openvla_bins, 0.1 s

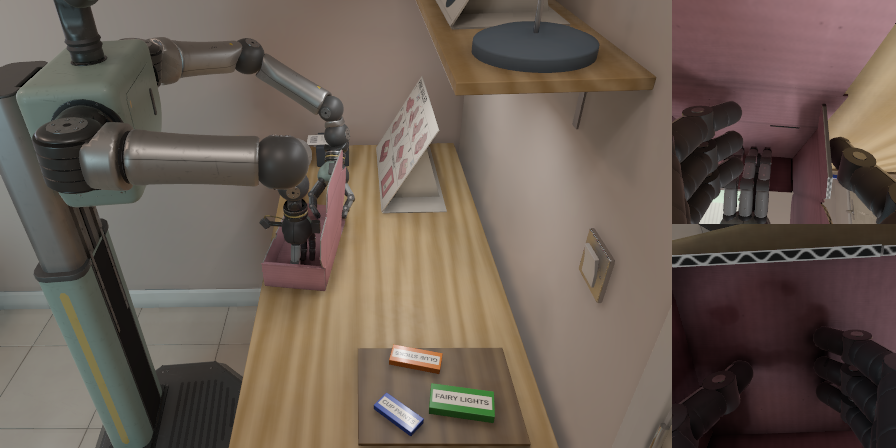R -91 100 1415, 4 82 57, 14 -57 81, 44, tips 0 -32 145, 23 29 146, 0 29 146, -23 31 146. L -17 -34 1567, -9 98 -17, 99 6 -15, 60, tips 0 40 145, 23 -38 147, 0 -38 147, -23 -38 147. Base. Camera 903, -4 -82 -57

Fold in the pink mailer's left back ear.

128 128 128 128 128 128 113 128 128 128 128 129 129 128 128 128 128 128 128 118 132 122 128 128 128 122 128 128 128 128 128 128 128 128 128 128 128 128 128 128 128
